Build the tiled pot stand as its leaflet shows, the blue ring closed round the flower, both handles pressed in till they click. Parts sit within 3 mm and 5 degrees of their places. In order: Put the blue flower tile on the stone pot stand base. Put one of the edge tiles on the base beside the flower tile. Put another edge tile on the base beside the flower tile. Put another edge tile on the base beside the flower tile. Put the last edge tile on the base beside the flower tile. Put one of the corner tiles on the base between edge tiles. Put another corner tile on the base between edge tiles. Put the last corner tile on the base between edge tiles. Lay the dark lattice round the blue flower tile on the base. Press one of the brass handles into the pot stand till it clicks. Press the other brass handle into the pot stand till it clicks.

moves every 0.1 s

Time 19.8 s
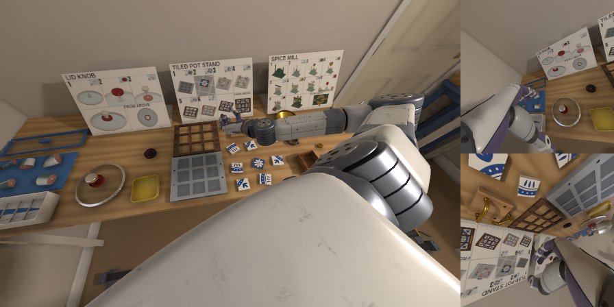C557 R494615375466497594433570478030t515524624i523569625m506569625r490540566l479539559e603569327 L375552288500600500559500419096t515512623i521394624m504394625r487393622l472396602e367544200 E465557

R482522496461522521500e480524511
R479521490462520517500e478523511
R476518484464518515500e477521511
R474515478465516513500e476517511
R473512473465514511500e476515511
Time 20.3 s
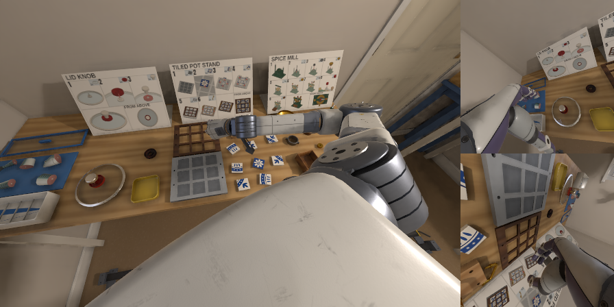C557 R483627367491555583409529471030t515524624i523569625m506569625r490540566l479539559e591581333 L375552288500600500559500419096t515512623i521394624m504394625r487393622l472396602e367545200 E465557

R473508470466512509500e476512511
R474505468469510507500e477510511
R475501466470508505500e477508510
R477498465472507503500e477508509
R478495465475505502500e478506508
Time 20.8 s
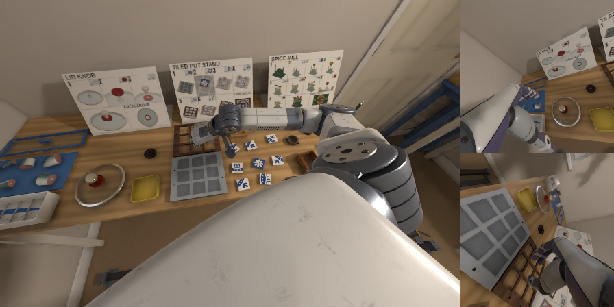C557 R470629347496590543403506478030t515524624i523569625m506569625r490540566l479539559e578586338 L375552288500600500559500419096t515512623i521394624m504394625r487393622l472396602e367544200 E465557

R481494467477504501500e480505507
R484492470479503500500e482503506
R487491472481502499500e484502506
R489491475484502499500e486501505
R491492479487501499500e488501504
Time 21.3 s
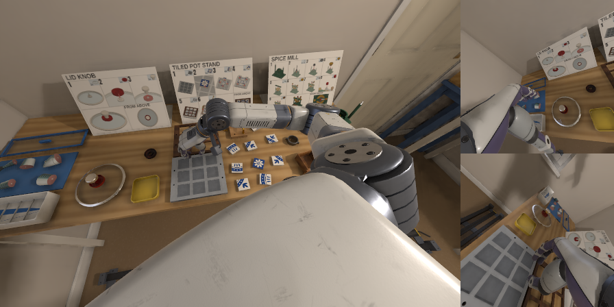C557 R463626331498599510402500482030t515524624i523569625m506569625r490540566l479539559e569588341 L375552288500600500559500419096t515512623i521394624m504394625r487393622l472396602e367545199 E465557

R493493483490500499500e490501503
R496495487493500499500e493500503
R497496491495501499500e495500502
Re497501501
R500499499499500500500
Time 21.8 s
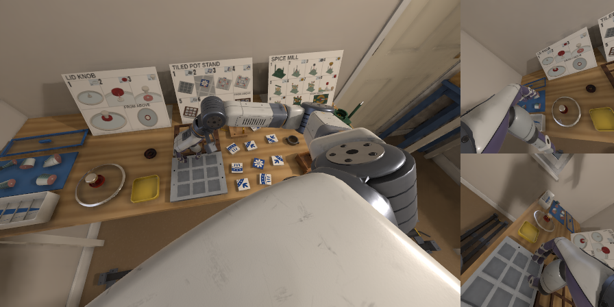C557 R461623325500600500402500483030t515524624i523569625m506569625r490540566l479539559e565588342 L375552288500600500559500419096t515512623i521394624m504394625r487393622l472396602e367544200 E465557

hold
hold
hold
hold
R500513500
R500526500
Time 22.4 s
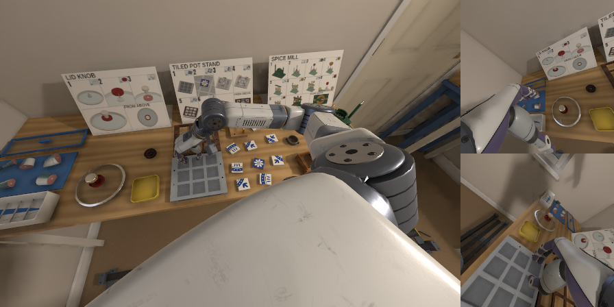C557 R462627325500600500402500482030t515524624i523569625m506569625r490540566l479539559e566588342 L375552288500600500559500419096t515512623i521394624m504394625r487393622l472396602e367544200 E465557

R500537500
R500542500
R500544500
R500540500500500500500
R500533500
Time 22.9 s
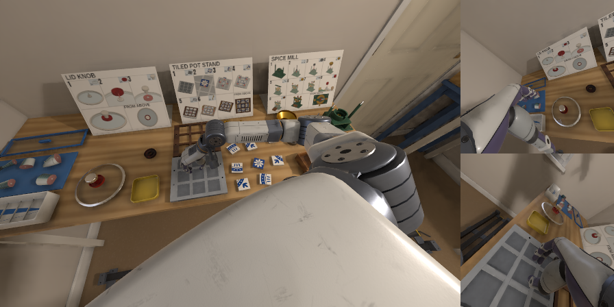C557 R461648325500600500402500482030t515524624i523569625m506569625r490540566l479539559e566596337 L375552288500600500559500419096t515512623i521394624m504394625r487393622l472396602e367544200 E465557

R500525500
R500513500
hold
R500500500
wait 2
Rt500488500i500512500m500512500
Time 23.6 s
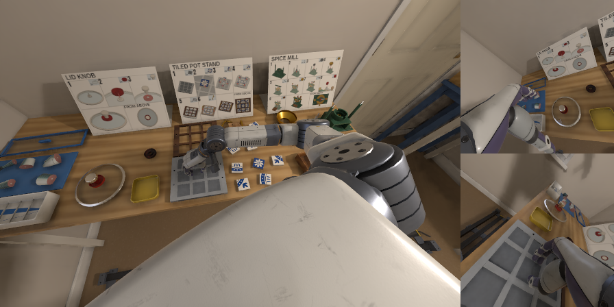C557 R462653325500600500402500482030t515524624i523569625m506569625r490540566l479539559e566598335 L375552288500600500559500419096t515512623i521394624m504394625r487393622l472396602e367544200 E465557

Rt500483500i500517500m500517500
hold
hold
hold
hold
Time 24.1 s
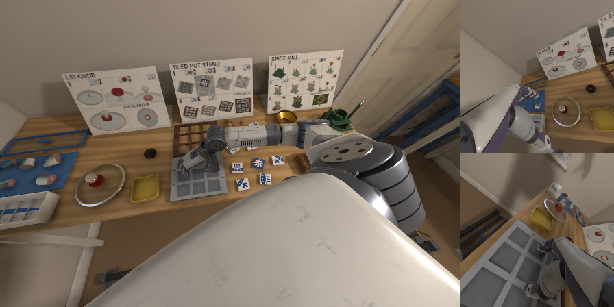C557 R462653325500600500402500482064t515507624i523586625m506586625r490540566l479539559e566598335 L375552288500600500559500419096t515512623i521394624m504394625r487393622l472396602e367544200 E465557

hold
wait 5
R500487500
R500475500
R500472501
R501478500
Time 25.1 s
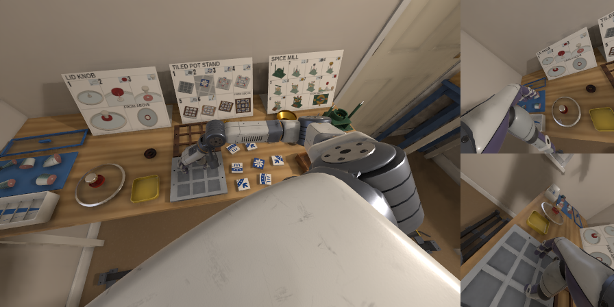C557 R462645325500600500402500482064t515507624i523586625m506586625r490540566l479539559e567595337 L375552288500600500559500419096t515512623i521394624m504394625r487393622l472396602e367544200 E465557

R500487500
hold
hold
hold
hold
R517501504500492500500
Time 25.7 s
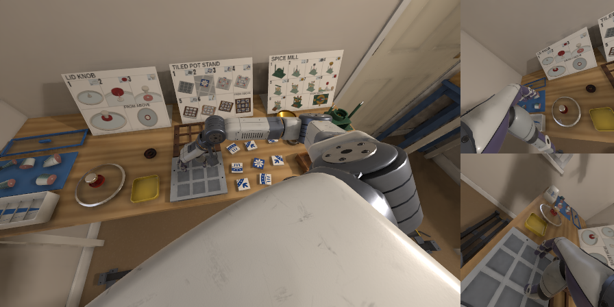C557 R462642325500600500402500482064t515507624i523586625m506586625r490540566l479539559e567594338 L375552288500600500559500419096t515512623i521394624m504394625r487393622l472396602e367544200 E465557

R535502507500484500500
R548503511500479500500
R553504511500477500500
R555504512499476500500
R555504512499475500500
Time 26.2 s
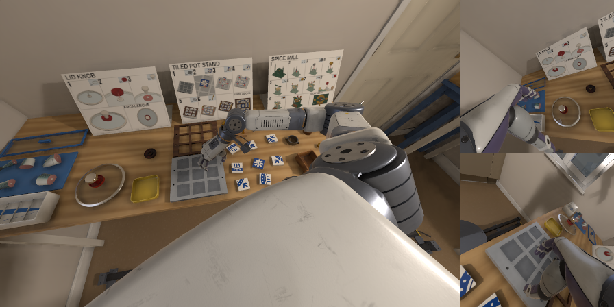C557 R485643331500600500415500448064t515507624i523586625m506586625r490540566l479539559e584582337 L375552288500600500559500419096t515512623i521394624m504394625r487393622l472396602e367544200 E465557

R554504512500475500500
R555505512500475499500
R554504512500476499500
R555505512499475499500
R555508512499475499500
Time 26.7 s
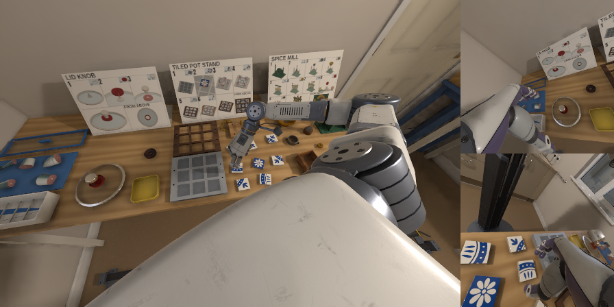C557 R514645337499600500446500416064t515507624i523586625m506586625r490540566l479539559e596572333 L375552288500600500559500419096t515512623i521394624m504394625r487393622l472396602e367545200 E465557

R551513511500477499500
R541516508500482499500
R530518506500486499500
R517512503500492499500
hold
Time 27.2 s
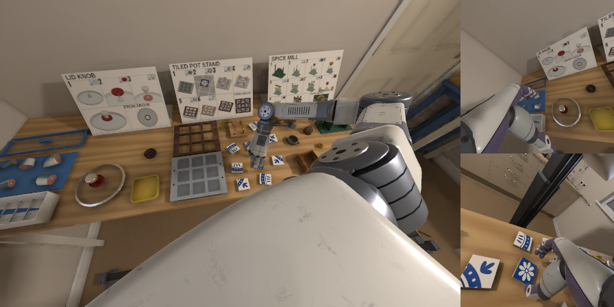C557 R532652341499600500473500404064t515507624i523586625m506586625r490540566l479539559e599570331 L375552288500600500559500419096t515512623i521394624m504394625r487393622l472396602e367544200 E465557

hold
hold
hold
R501510501
R502519502500499500500
